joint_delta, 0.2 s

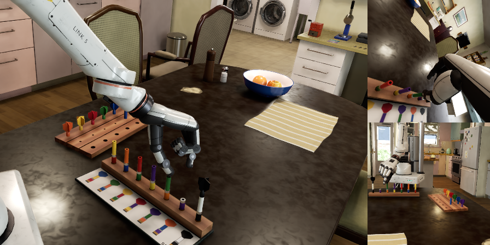R joints -13 0 140 -101 24 86, 549 25 131, 12 -29 -95, 99 4 12, 21, tips 17 38 176, 21 100 178, 9 61 105, -14 57 94, -30 56 85. Torso joints 460. Camera 102 -638 659, 50 74 -45, 85 -51 11

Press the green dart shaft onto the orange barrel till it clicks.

R506490502479497521511t514488503i500499500m500500500r500500500l500500500
